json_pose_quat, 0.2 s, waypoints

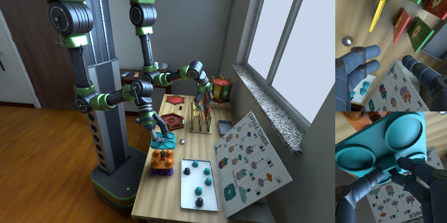R 486 -168 214, 43 30 -85, -24 95 21, 9, tips 0 -15 145, 12 16 147, -12 6 146. L 521 217 203, 9 -9 -99, 67 74 -1, 30, tips 0 24 146, 12 -23 146, -12 -23 147. Base. Camera 809 -675 722, -44 73 -53, 85 53 3
{"right": {"position": [0.486, -0.168, 0.214], "rotation": [0.239, -0.093, 0.957, 0.133], "gripper": 0.009, "thumb": [0.000, -0.015, 0.145], "index": [0.012, 0.016, 0.147], "middle": [-0.012, 0.006, 0.146]}, "left": {"position": [0.521, 0.217, 0.203], "rotation": [0.057, 0.359, 0.931, -0.025], "gripper": 0.030, "thumb": [0.000, 0.024, 0.146], "index": [0.012, -0.023, 0.146], "middle": [-0.012, -0.023, 0.147]}, "base": [0.000, 0.000, 0.000]}

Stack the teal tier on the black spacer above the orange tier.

{"right": {"position": [0.486, -0.169, 0.209], "rotation": [0.238, -0.091, 0.957, 0.137], "gripper": 0.000, "thumb": [0.000, -0.008, 0.142], "index": [0.012, 0.007, 0.144], "middle": [-0.012, 0.004, 0.144]}}
